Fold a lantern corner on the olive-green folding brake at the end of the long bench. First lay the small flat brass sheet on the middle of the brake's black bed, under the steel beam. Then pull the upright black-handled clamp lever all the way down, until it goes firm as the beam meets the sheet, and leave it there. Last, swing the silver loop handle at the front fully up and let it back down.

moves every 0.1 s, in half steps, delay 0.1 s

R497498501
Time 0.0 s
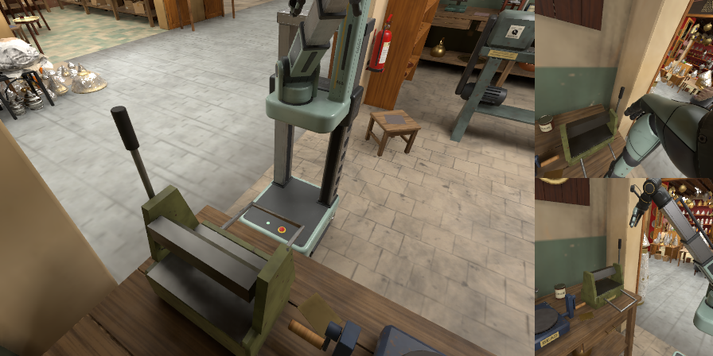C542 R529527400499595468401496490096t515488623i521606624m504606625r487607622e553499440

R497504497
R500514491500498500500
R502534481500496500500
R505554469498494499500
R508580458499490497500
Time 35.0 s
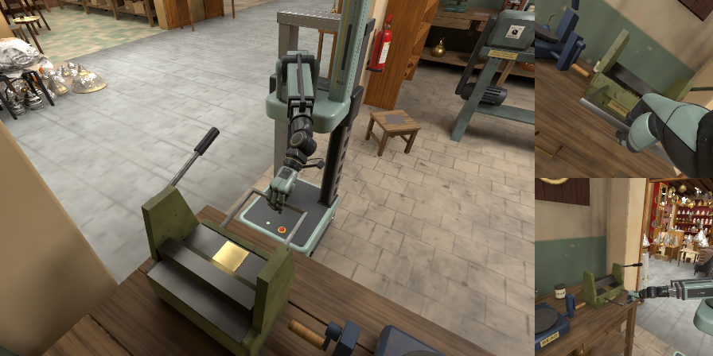C542 R511672404482594471449466421000t515544623i522550625m504547622r488547622e531628467

R481388474
R476392465t506533481
R469396456i497476487
R466402448
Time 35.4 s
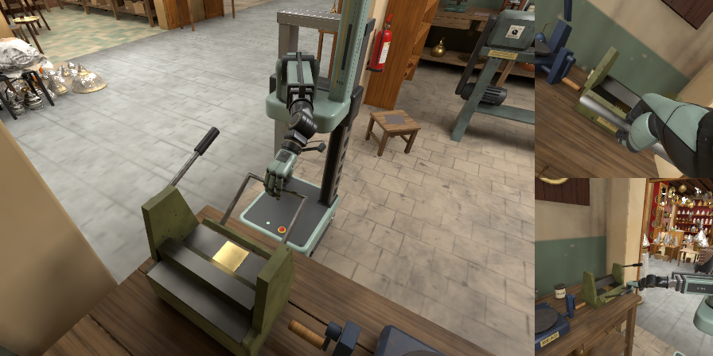C542 R508650400482594471449466421000t514544623i522549625m504547623r488547622e529613464

R460406441i497476487
R458416436
R456428435t507533481
R460444441
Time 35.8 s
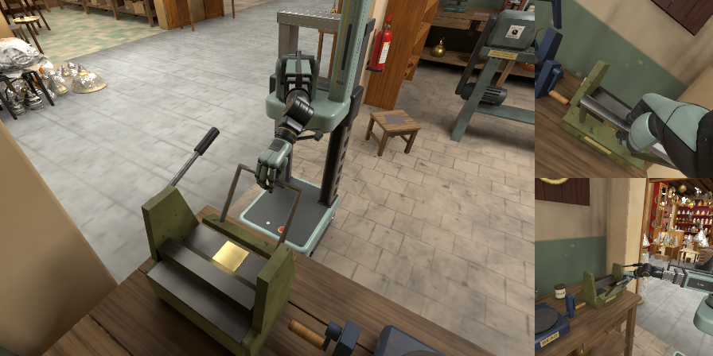C542 R502634390482594471449466421000t514544623i521549625m504547623r488547622e525600455

R463458449
R471468457t506536479i498479488
R476478465
R481484474
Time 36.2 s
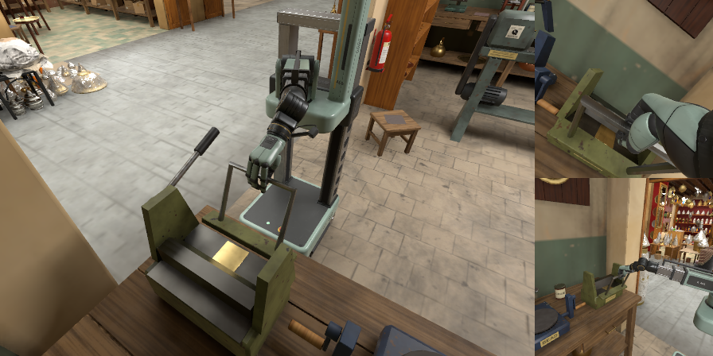C542 R497627382482594471449466421000t514544623i521549625m504547622r488547622e520594446

R483488479t507534481i498477488
R487492484
R490494489
R492496492
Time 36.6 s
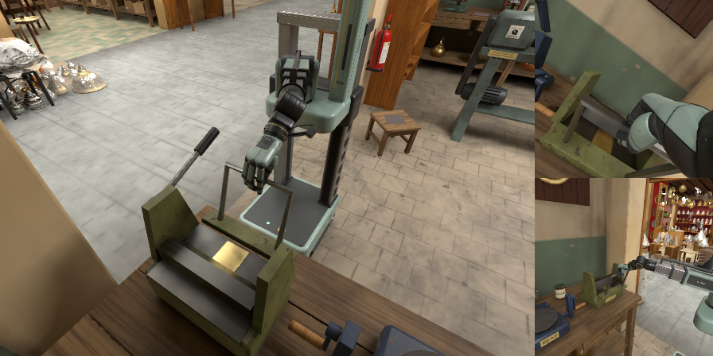C542 R495626380482594471449466421000t514544623i521549625m504547622r488547622e518592443

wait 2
R498500499
R503506508
R514518523i498476487
R524530539
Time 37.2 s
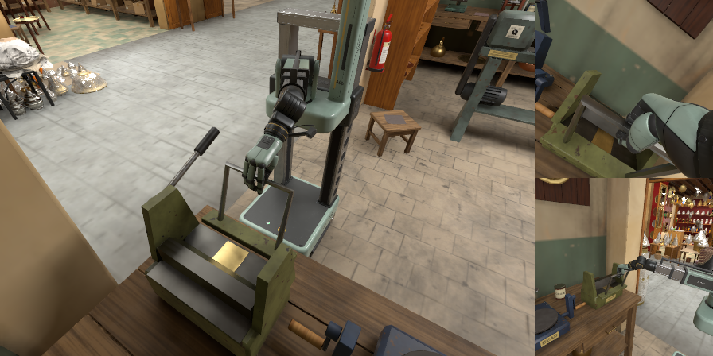C542 R495626380481594471449465421000t514544623i521549625m504547622r488547622e519592443

R533548554
R538562562
R538574562
R537582560t506533481
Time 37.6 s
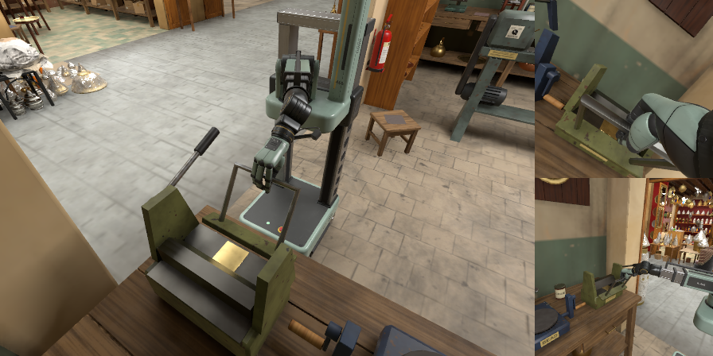C542 R500632388482594471449465421000t514544623i521549625m504547622r488547622e524599453

R531588553
R529592548
R523596538
R518600530
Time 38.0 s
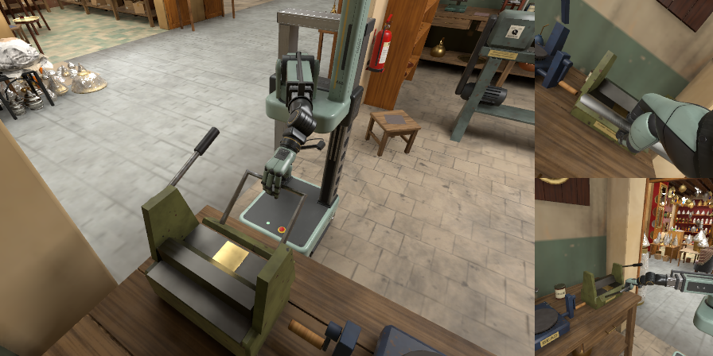C542 R508651399481594470449465421000t514545623i521549625m504547623r488547622e529612463

R511604520
R506604511
R500594504
R496582498i497476486
